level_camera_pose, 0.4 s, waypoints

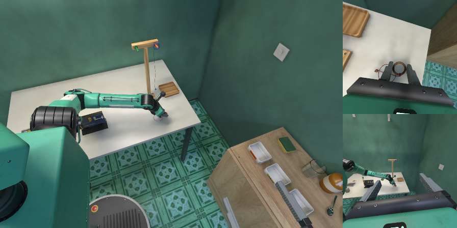R 195 407 95, -22 7 97, 95 -22 23, 110. L -3 947 729, 48 83 28, 50 1 -87, 39. Camera 1025, 3 79 61, 100 -4 0
R549602274478507597595478523110 L499737432548583528550501413039

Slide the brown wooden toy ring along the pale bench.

R548602274478507597595478523110 L482737420546582532559499419029
